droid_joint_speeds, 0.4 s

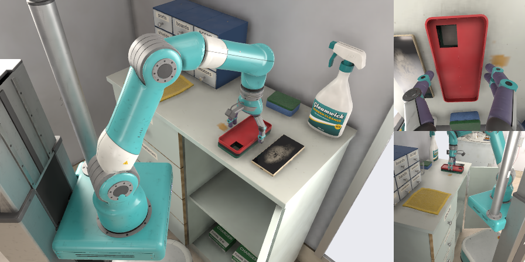R joints -30 21 91 -23 80 -128, 398 198 894, 0 0 -100, -71 70 0, 90, tips 0 -53 123, 10 51 124, -10 51 124. Torso joints 410. Camera 271 -464 1478, -2 75 -66, 100 2 -1

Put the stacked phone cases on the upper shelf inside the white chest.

[0.00, 0.04, 0.10, 0.06, -0.17, 0.05, 0.15, 0.000, 0.000, 0.000, 0.000, 0.000, 0.000, 0.000, 0.000, 0.000, 0.000]
